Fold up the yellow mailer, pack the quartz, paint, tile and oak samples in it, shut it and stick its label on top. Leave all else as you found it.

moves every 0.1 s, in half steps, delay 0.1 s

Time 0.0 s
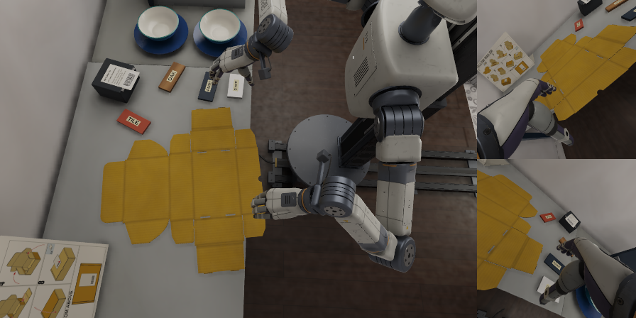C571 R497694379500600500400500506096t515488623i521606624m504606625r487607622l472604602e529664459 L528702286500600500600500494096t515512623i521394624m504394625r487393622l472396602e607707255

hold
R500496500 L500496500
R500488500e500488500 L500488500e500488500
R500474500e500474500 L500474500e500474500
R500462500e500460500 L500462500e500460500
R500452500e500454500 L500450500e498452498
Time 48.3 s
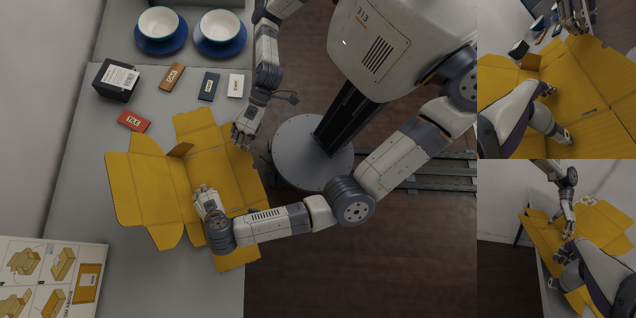C571 R511725340496596471448473419036t515521624i521572625m504572625r487573622l472575609e528703455 L483731289499600503540503409096t515513623i521396625m504394625r487393622l472396602e568674283

R483532487488500502500 L500522500
R475512484492502499500 L500524500
R464474478495508497500 L500524500
R452446470498520490500 Lm499499501
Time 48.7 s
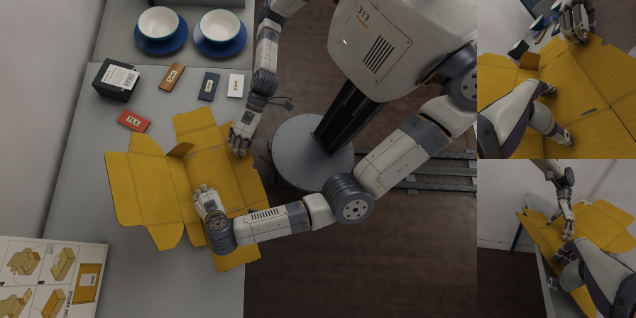C571 R508730338494593463448466422036t515521624i521572625m504572625r487573622l472575609e531703457 L483733289498600503540503409096t516514622i521396625m505395625r487393622l472396602e567674284

R423436457501538484500e482522414 L502524498t499497501m499498501
R399448447501550482500e482524389
R389474447497538492500t500505499
R399502459492518503500t500507499 Lt499497501m500498501
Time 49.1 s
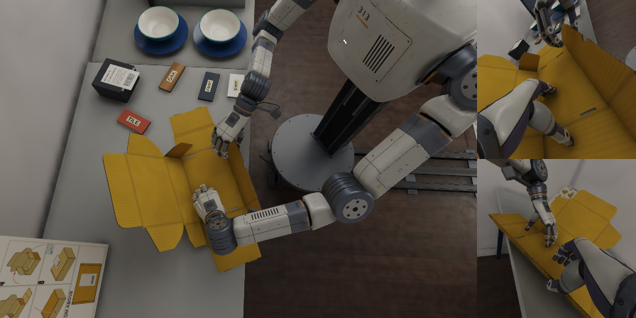C571 R493719330495593464427472438042t515515625i521572625m504572625r487573622l472575609e528707443 L483733289497600503541504409096t516514623i521396625m503395625r487393622l472396602e567674284

R420522474492506510500t500510499 Lm501497501
R446530483495502507500t499510499 Lt499497501
R465532488t499510499
R474530490t499510499 Lt498497501
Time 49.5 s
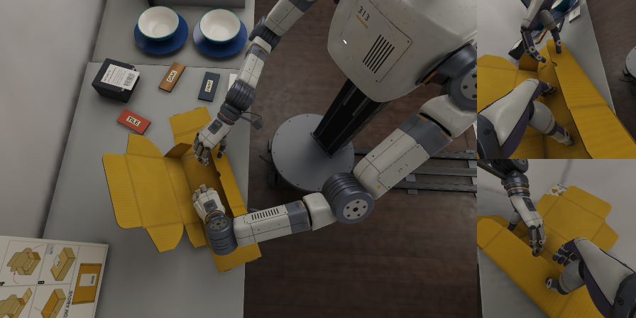C571 R480722325489591461426466442039t516518624i521572625m504572625r487573622l472575609e525707436 L483733289497600503541504409096t516513623i521396625m503394625r487393622l472396602e567674284

R481524493 Lm502497501
R489520494i500495500m500495500r500494500l500494500
R514498487505500495500t498508500 Lt500497501
R544480484510500488500i500494500m500495500r500494500l500494500 Lm502499500
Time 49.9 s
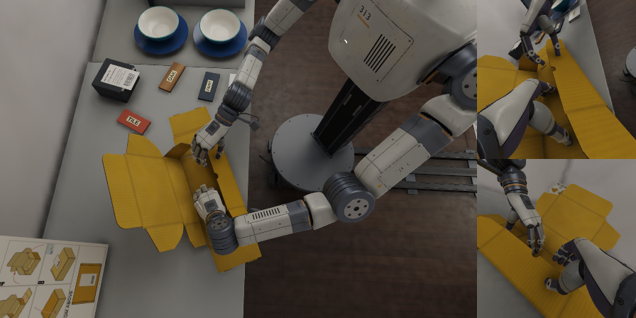C571 R479723325490592461425467442038t517517625i521569626m504570625r487569622l472572609e524706435 L483733289497600503541504409096t514513623i521396625m503392626r487393622l472396602e567674284

R560480483509502482500t499507500i500495500m500495500r500494500l500495500 Lt500497501
R562496493507506481500t500501500i500494500m500495500r500494500l500495500 Lm501500500
R550512497503508481500i500494500m500495500r500494500l500495500
R538516499501508484500i500494500m500495500r500494500l500496500 Lt499496501m500501500
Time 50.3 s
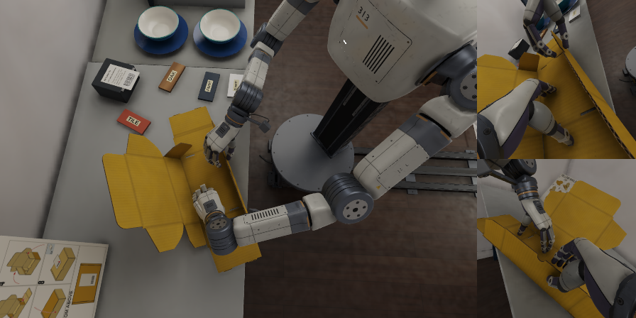C571 R491720323500594466421479442025t515522625i521562626m504563625r487562622l472565609e527708430 L483733289498600503541503409096t516513623i521396625m505392625r487393622l472396602e567674284

R520512498i500494500m500495500r500494500l500496500
R510508498499502494500i500494500m500495500r500494499l500496500 Lt498496501m500501501
Ri500494500m500495500r500494499l500496500
Ri500494500m500495500l500496500 Lt498495501
